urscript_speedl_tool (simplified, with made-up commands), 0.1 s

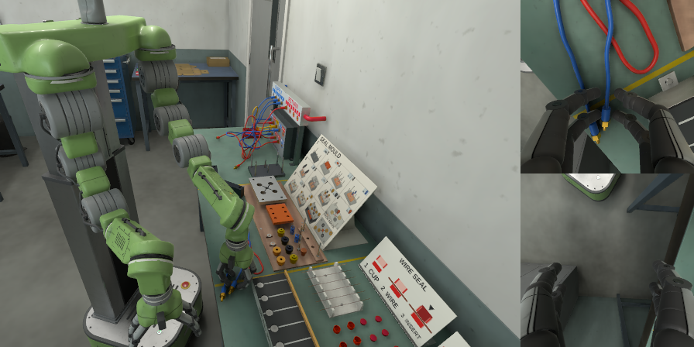R -180 704 397, 0 100 0, 94 0 35, 126, tips 18 -74 147, 18 74 147, -18 74 147, -18 -74 147. L -26 741 592, 1 100 1, 96 -1 -29, 18, tips 19 17 146, 18 -17 146, -18 -16 146, -18 16 146. Base. Camera 756, 3 52 85, 100 -6 0

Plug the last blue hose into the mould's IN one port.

right: speedl(in_tool([0.000, 0.000, 0.000, 0.00, 0.00, 0.00]), a=5)
right: rq_move(0)
right: set_thumb([0.000, 0.000, 0.000])
right: set_index([0.000, 0.000, 0.000])
right: set_middle([0.000, 0.000, 0.000])
right: set_ring([0.000, 0.000, 0.000])
left: speedl(in_tool([0.000, 0.000, 0.000, 0.00, 0.00, 0.00]), a=5)
left: rq_move(234)
left: set_thumb([0.000, 0.000, 0.000])
left: set_index([0.000, 0.000, 0.000])
left: set_middle([0.000, 0.000, 0.000])
left: set_ring([0.000, 0.000, 0.000])
set_base([0.000, 0.000, 0.00])
